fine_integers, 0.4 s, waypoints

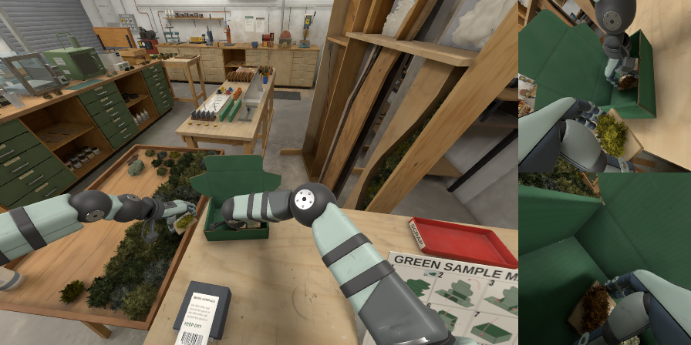R 536 87 15, 0 -1 -100, 100 4 0, 81, tips 12 -9 104, 18 84 106, 3 87 105, -10 88 102. L 460 264 126, 1 0 -100, -75 66 -1, 67, tips 12 1 104, 17 -79 105, 4 -79 105, -10 -79 102. Base. Head 0 43. Camera 138 3 664, 73 0 -68, 0 -100 0
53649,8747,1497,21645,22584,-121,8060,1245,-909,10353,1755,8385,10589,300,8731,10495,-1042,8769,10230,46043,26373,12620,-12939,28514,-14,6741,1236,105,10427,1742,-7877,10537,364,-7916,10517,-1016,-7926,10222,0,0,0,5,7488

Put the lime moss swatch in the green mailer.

53696,8787,5625,21646,22586,-122,8060,1245,-818,10349,1766,8729,10463,307,8718,10491,-1036,8737,10223,46059,26378,12617,-12940,28519,-27,5244,1262,-1297,10510,1760,-7089,10611,347,-7475,10511,-1046,-7640,10212,-2,-4,-3,9,7484
